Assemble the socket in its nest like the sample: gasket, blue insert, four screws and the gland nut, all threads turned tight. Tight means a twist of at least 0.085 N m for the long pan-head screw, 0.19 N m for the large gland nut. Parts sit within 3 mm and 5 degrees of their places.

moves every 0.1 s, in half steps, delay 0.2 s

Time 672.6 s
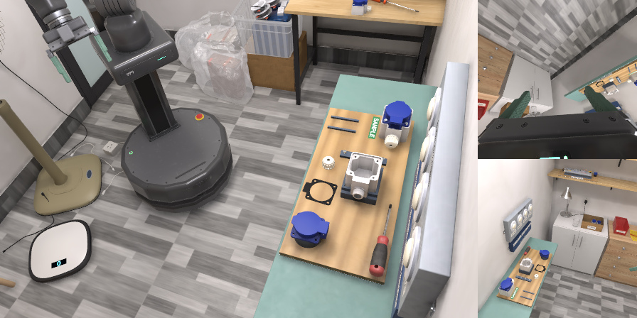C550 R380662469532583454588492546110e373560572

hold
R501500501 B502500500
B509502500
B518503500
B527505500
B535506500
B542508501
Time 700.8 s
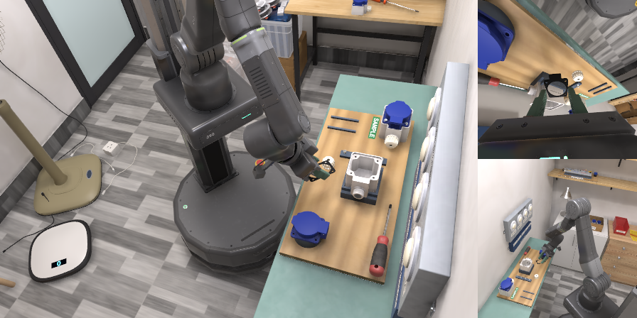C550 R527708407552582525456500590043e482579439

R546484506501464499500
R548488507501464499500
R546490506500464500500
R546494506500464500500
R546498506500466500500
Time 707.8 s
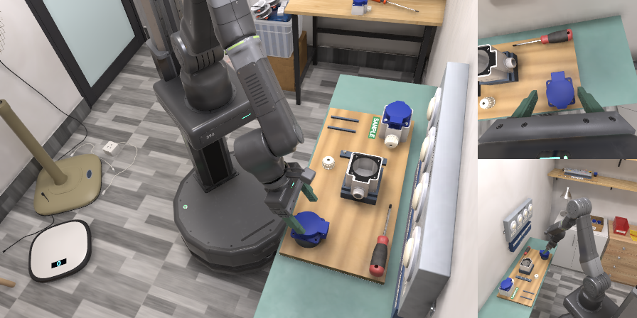C550 R514713374543589483462501407080e479581433

hold
hold
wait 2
R503516500
R504532499
R506538497
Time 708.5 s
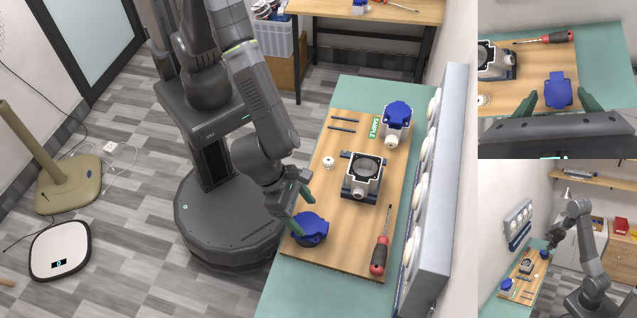C550 R514714374544588483463500407080e479582432

R504532499
R503522503
R501510501
hold
R499500501
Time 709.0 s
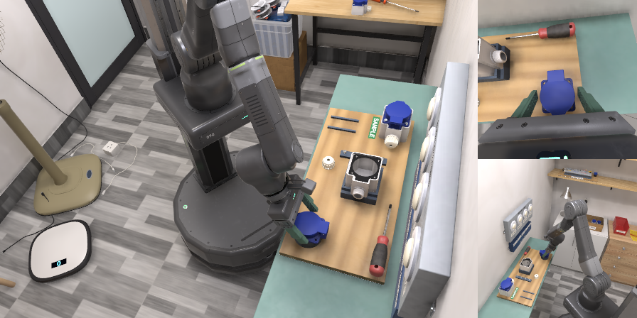C550 R515722374544588483463500407080e482587427

R499500501500500500475
hold
R500498503
hold
hold
hold
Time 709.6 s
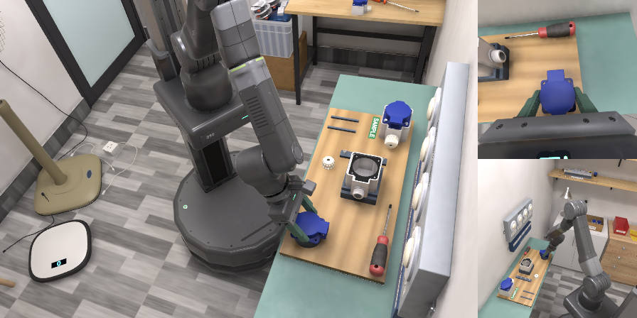C550 R515722374544588483463500407065e482587427

R499470501504504502500
R498442504510510502500
R503428509514514503500
R508432514517516506500
R515444519519520509500
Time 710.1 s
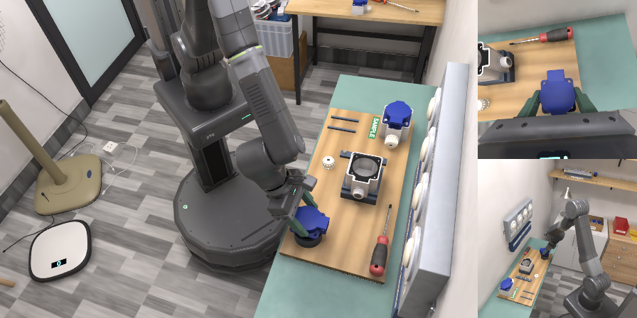C550 R515712374541590486457506410065e480582434

R520456522521524511500
R523466525519528512500
R526472528518530513500
R529474531515532516500
R529476531512532516500
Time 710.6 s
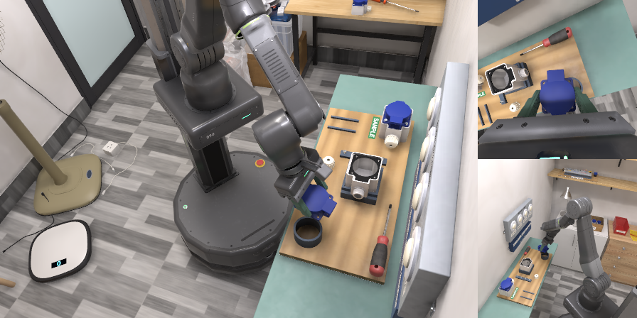C550 R521701380529595495437515424065e482577443

R529480531509532516500
R529482531507532516500
R530484532504534516500
R530484532501534516500
R531486531498534515500
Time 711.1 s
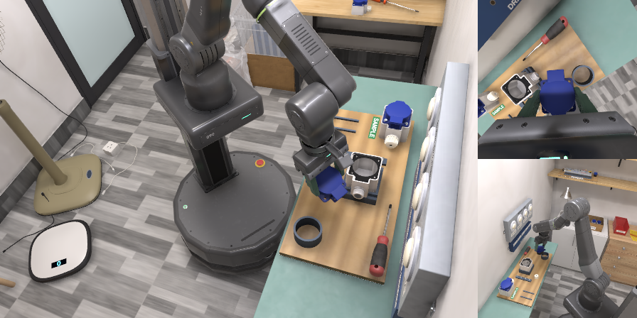C550 R529696388513599496415509448065e488575451

R530490529495534513500
R530492529491534511500
R530492529491534511500
R530492529487534509500
R530496527484534507500
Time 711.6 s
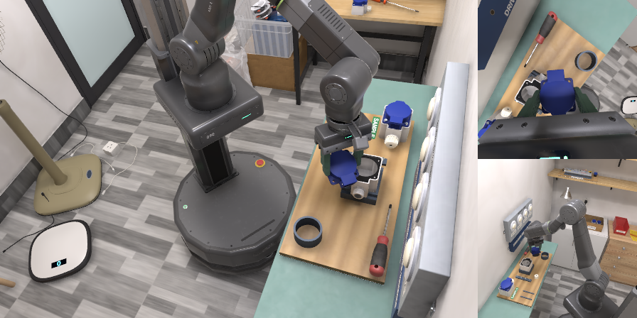C550 R538694396498599489403495477065e495575457

R530498527483532505500
R529498525481532504500
R529500525480532502500
R529504525479530498500
R527510524477530496500
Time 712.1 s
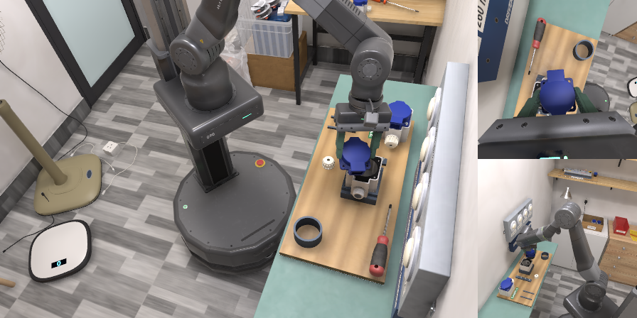C550 R546693403487596475401489508065e502577463

R522514521478528494500
R518520516478526491500
R512522510478522491500
R505524506487514495500
R501520501
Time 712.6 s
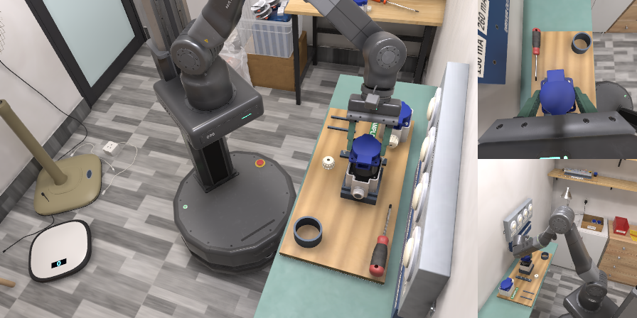C550 R553698407484590459406499534065e509580468

R496510498
R494502500
hold
hold
hold
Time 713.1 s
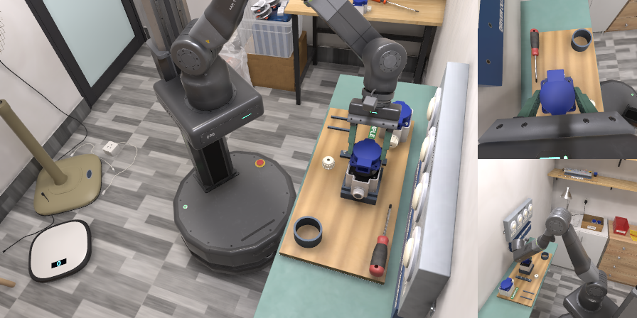C550 R553701408484589458407500536065e511582467

hold
R499498501499502499500
hold
R497498500500500500500
hold
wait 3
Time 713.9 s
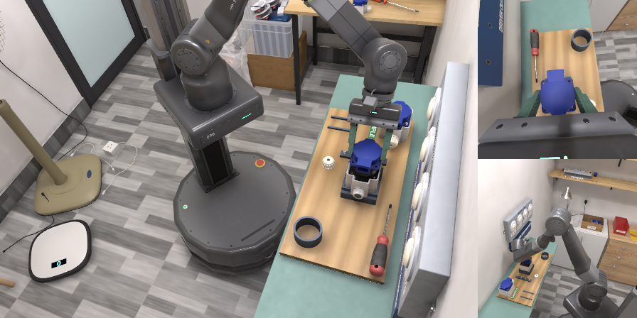C550 R553701407484589458407500536065e511582467

hold
R496498501
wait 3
R497498500
R497502500499500501500
R496506501
R496510501497500500500
R497510500
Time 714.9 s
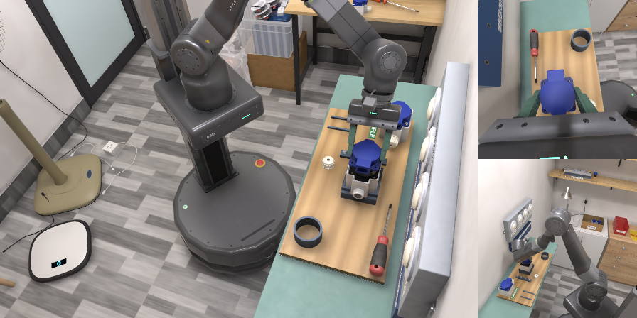C550 R553702407483589458407500537065e512582467

R499508501
R499508501
R496508501
R496510501
R496510501
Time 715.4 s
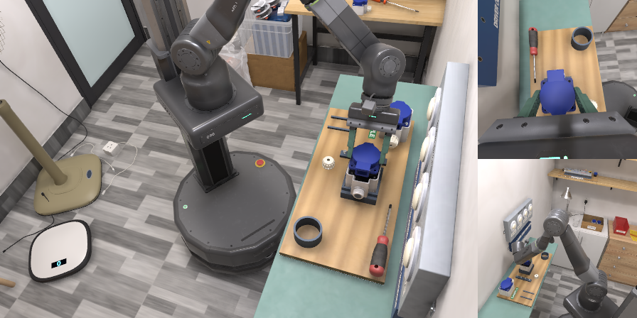C550 R553705407483589457407500537065e513584466

R497510500
R497508500
R497508500
R496510501
R497510503
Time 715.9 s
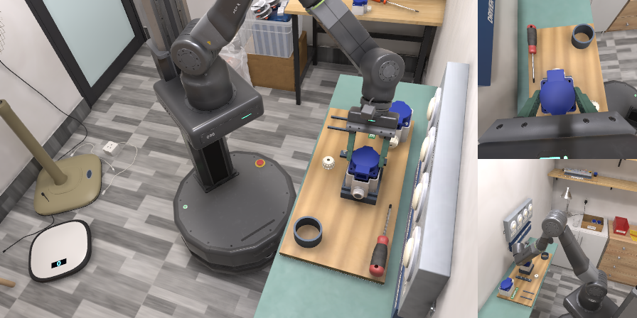C550 R553709407483589457407500537065e515585465

R499506501
hold
hold
R497498500500500500513
hold
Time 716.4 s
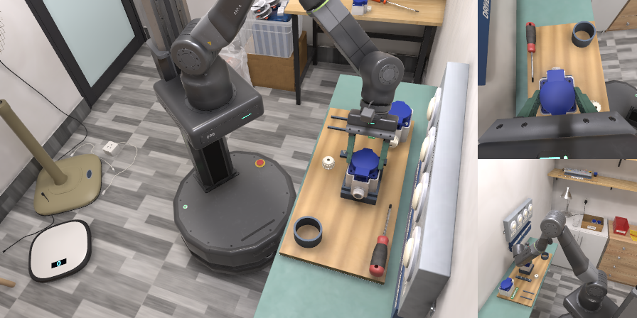C550 R553710407483589457407500537065e516586465

hold
hold
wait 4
R497474503503496500500
R496450507507490499492
R491446522513482499500
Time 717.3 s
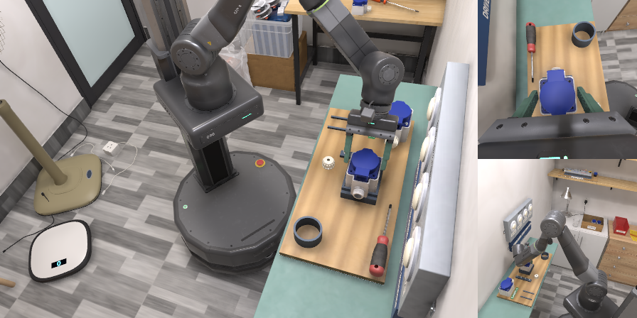C550 R553709407483589457406500535078e515585465

R487460539514476501478
R487482553517474501500
R485504557518472502464
R484520556520472501500
R485528555518472499464
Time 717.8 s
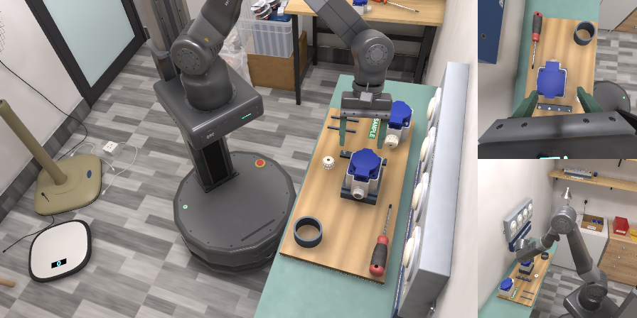C550 R550701418491594467401496514064e505577471

R485536552518472499500
R486542549520470501491
R487546542520470501500
R490548536520472501500
R492552529520472501500
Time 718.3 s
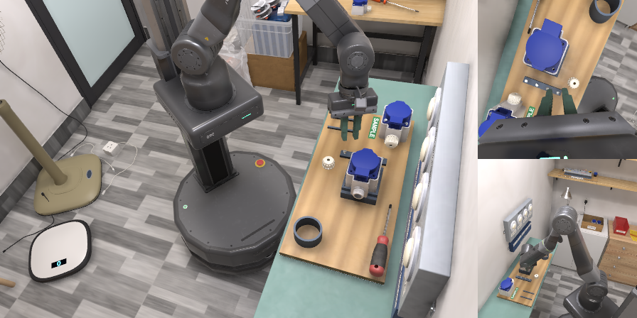C550 R547712431498599483401496486019e506577472

R492554524518472499500
R494550517516474499500
R495542510514478501500
R497526506508486500500
hold
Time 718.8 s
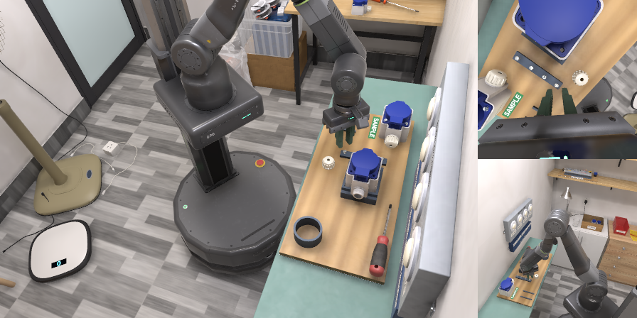C550 R545725437500600498407499462019e515584467

hold
hold
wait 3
R499504499
R499510499
R499512499
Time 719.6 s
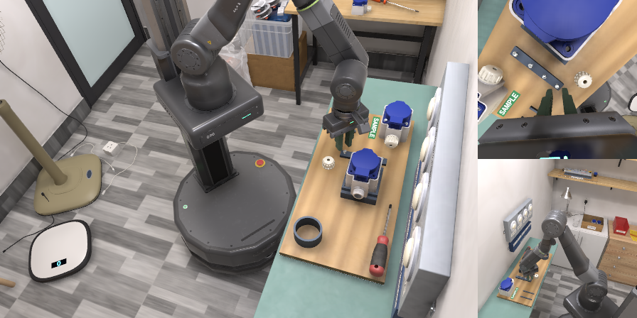C550 R545727437500600500408500460019e516585466

R497512500
R497510500
R497506500
hold
hold
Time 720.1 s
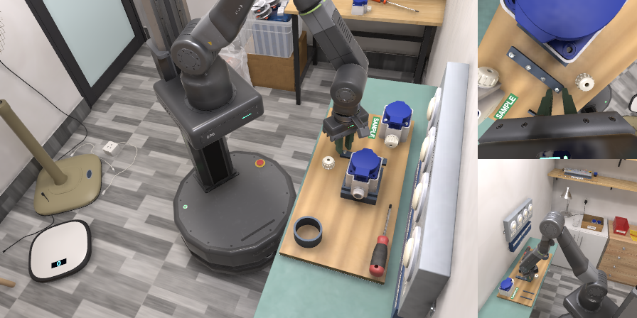C550 R545730437500600500408500460019e518587465

R497498500501500499482
hold
hold
hold
R499500501
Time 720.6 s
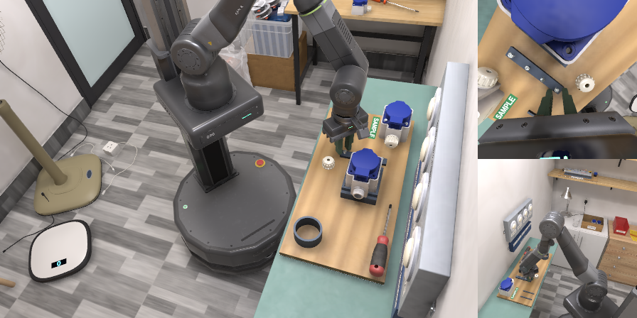C550 R545730437500600500408500460019e518587465

hold
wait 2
R499476499
R499452493
R502428476
R506416459
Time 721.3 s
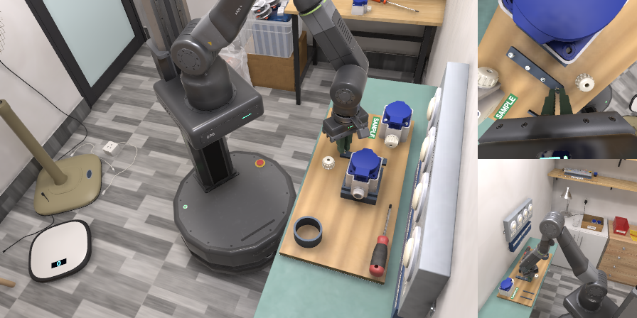C550 R546727437500600500408500460008e514584466

R508414444
R509422437
R506450442
R504478455
R502494476
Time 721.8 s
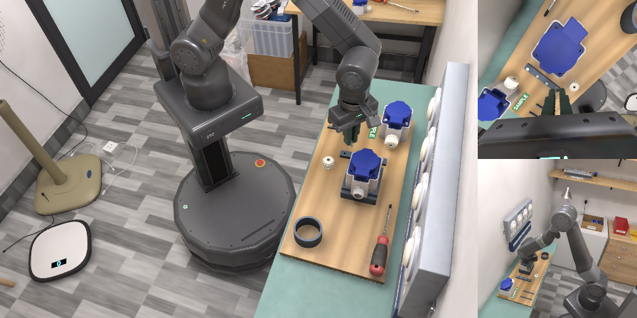C550 R548706424501600500408501460008e503577464

R502498493
hold
hold
hold
hold
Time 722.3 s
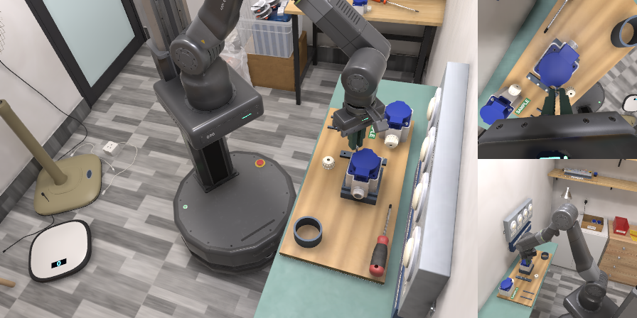C550 R549705419500600500408500460008e503578462

hold
R496502501
R496506501
R497508500
R497510500
R496510501
R497510503
R499508501
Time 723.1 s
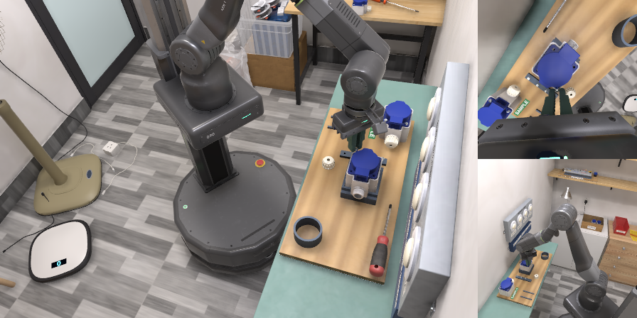C550 R548707419500600500408500460008e505579462

R500508500
R499508499
R497508500
R497506500
R499502501
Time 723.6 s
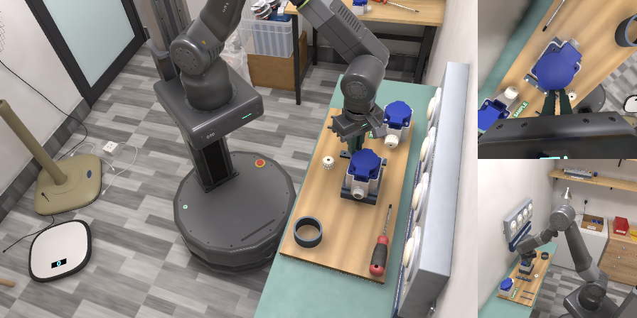C550 R549710419500600500408500460008e506581461

hold
hold
R499500501500500500510
R499500501500500500505
hold
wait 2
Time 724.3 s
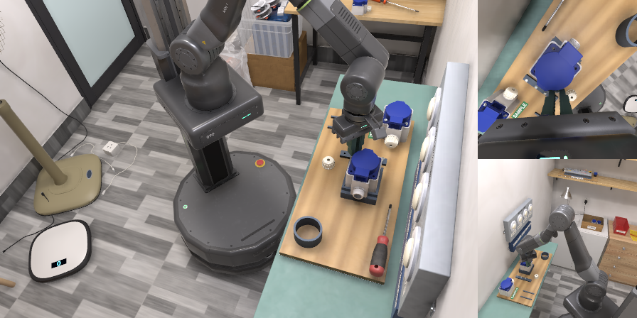C550 R548711419500600500408500460018e506581461

hold
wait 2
R499470501500494500500
R503446503500486500500
R518446508500476500500
R532466511500468500503
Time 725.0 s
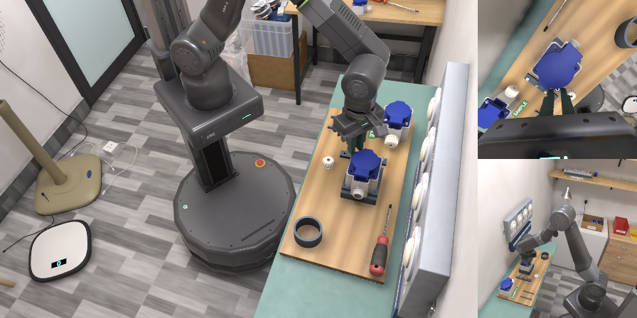C550 R549705419500600500410500456013e503578462

R543490514500464500500
R548508516500462500500
R545522516500462500500
R541528514500462500503
R536536513499464499500
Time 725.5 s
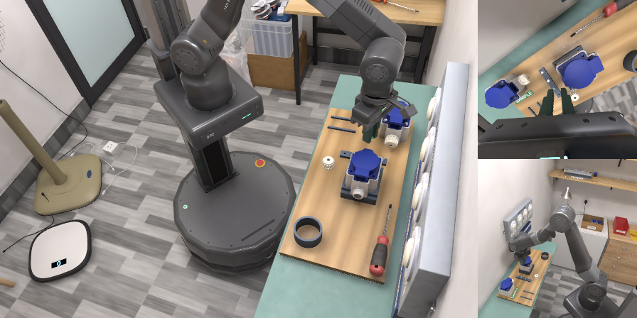C550 R560703423500600500430500429016e508581465

R532540511499464499500
R528542509500464500500
R522546509500462500500
R517548506501462499500
R513548505501464499500
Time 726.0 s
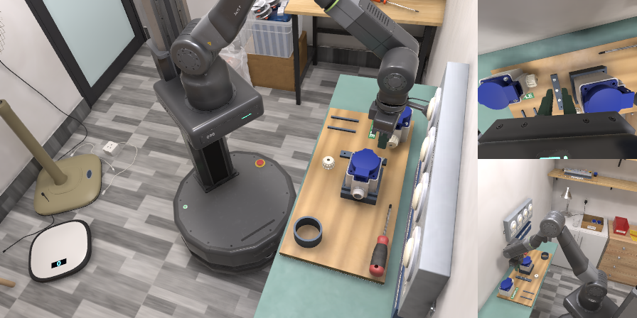C550 R569715425499600500458500409017e519589464

R507546504499468499500
R503542503499472499500
R499524501500482500500
R497508500
hold
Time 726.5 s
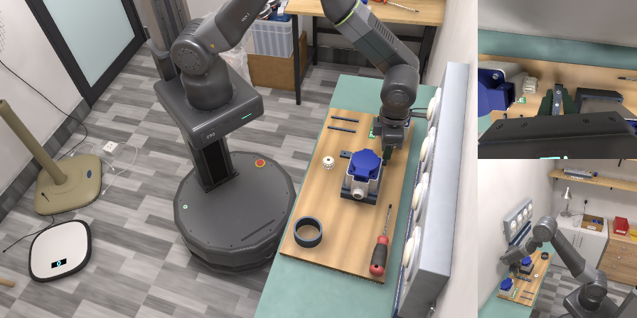C550 R572726426499600500484500401017e525596462

hold
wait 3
R499504499
R499508499
R499512499
R499510499
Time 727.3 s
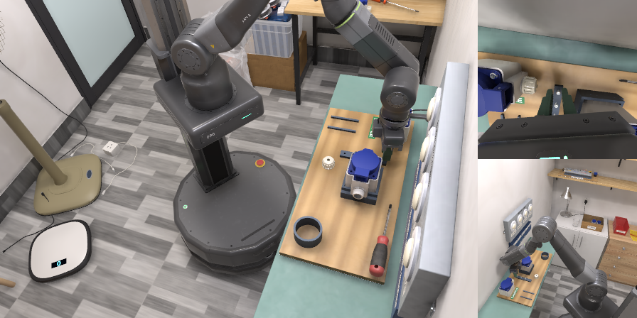C550 R572727426499600500485500401017e526597462

R497508500
R497506500
hold
hold
R499498501501500499483
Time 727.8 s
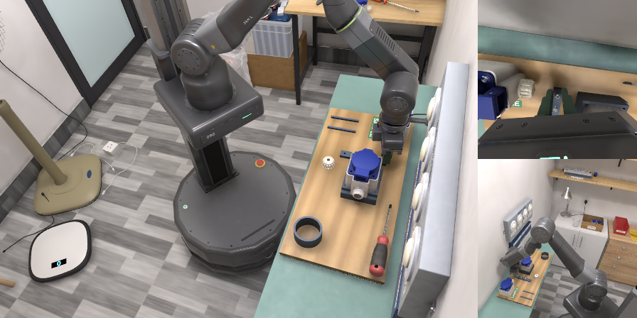C550 R572730426499600500485500401017e527598461

hold
hold
hold
hold
hold
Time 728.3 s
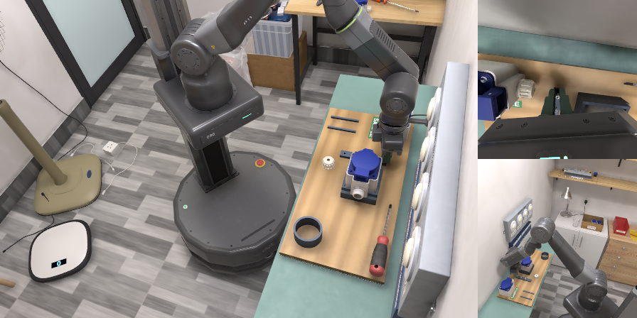C550 R572730426500600501485501401008e527598461

R497474500499504499500
R496448498499510499500
R492420491500522500500
R488406481501532501500
R481400465500538500500
R473406454500538500500
R465420436500538500500
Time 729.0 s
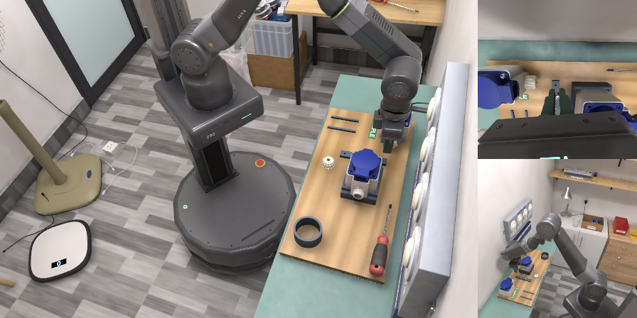C550 R570712423500600500466500406008e516587463

R460440425500538500500
R458476419500538500500
R458508422499538501500
R471536445499532501500
R484546474500522500500
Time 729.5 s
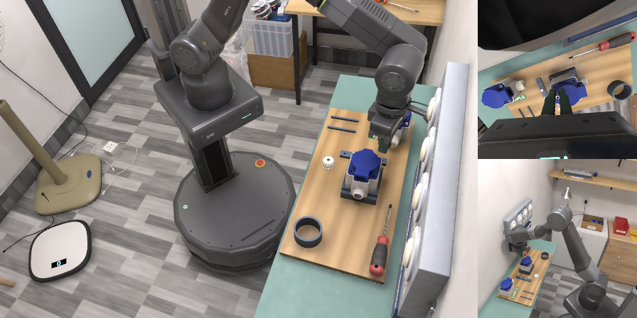C550 R561698404500600500435501424008e508584454

R495532494500512500500
hold
hold
hold
hold
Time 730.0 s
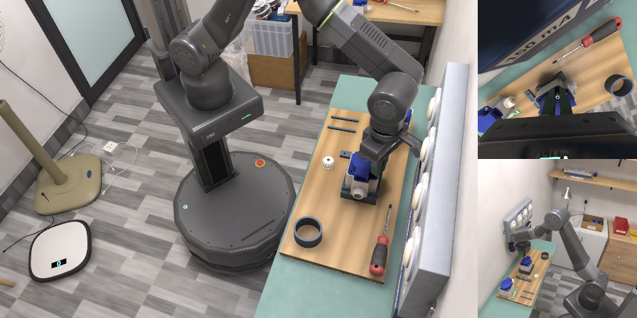C550 R558705398500600500425500434008e510587451

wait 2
R497500500
R497506500
R496510501
R496510501
R497508500
R497510500
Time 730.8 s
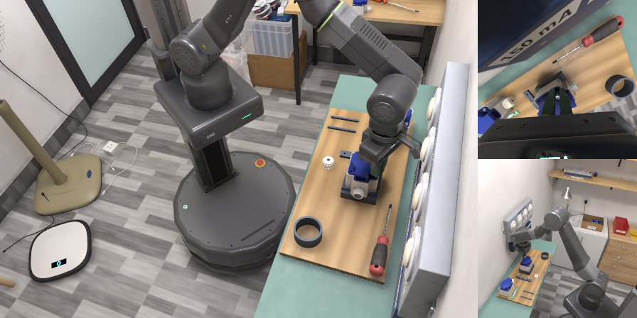C550 R558707398500600500425500434008e511588450

R499510501
R500510503
R500508503
R499508501
hold
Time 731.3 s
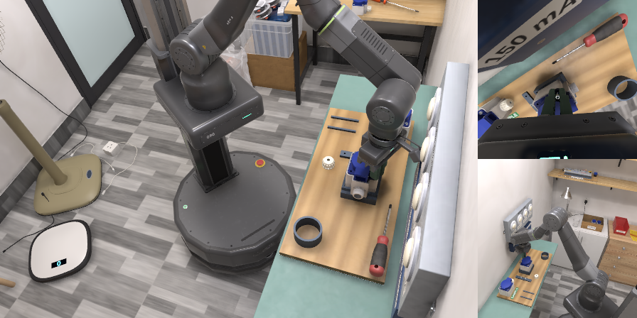C550 R558710398500600500425500434008e512589450

R497500500
hold
hold
R497500500500500500510
R497500500500500500505
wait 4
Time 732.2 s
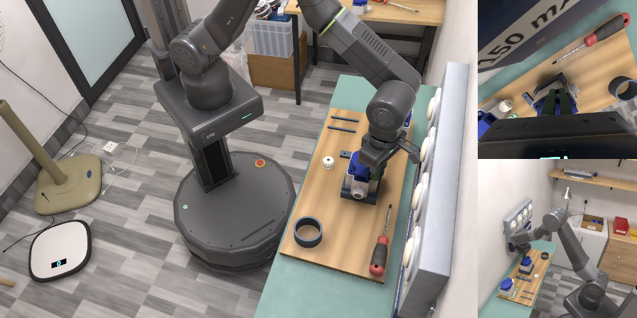C550 R558711398500600500425500434018e512590449

hold
hold
R498464504
R497434511499502499500
R490426542499504499500
R487444575500504500503
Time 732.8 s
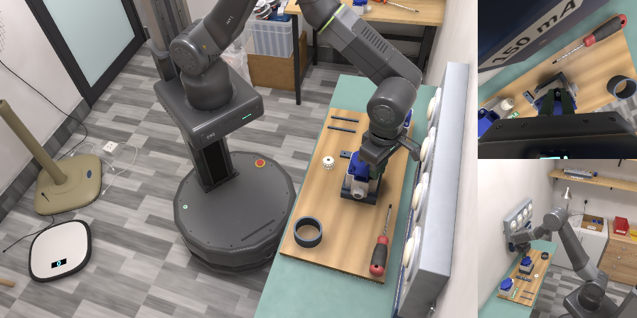C550 R558704399500600500424500434013e509586452

R485480596500504500500
R484520603500506500505
R485552596501506501500
R487572583501506501500
R488588566
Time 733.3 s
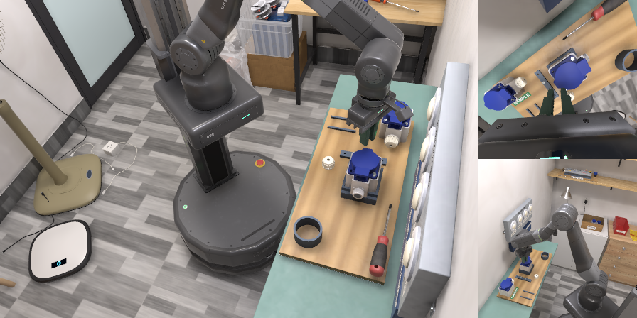C550 R555703423500600500421500438018e505578465

R491594549501504499500
R493582528501504499500
R495562513500504500500
R496534504
hold
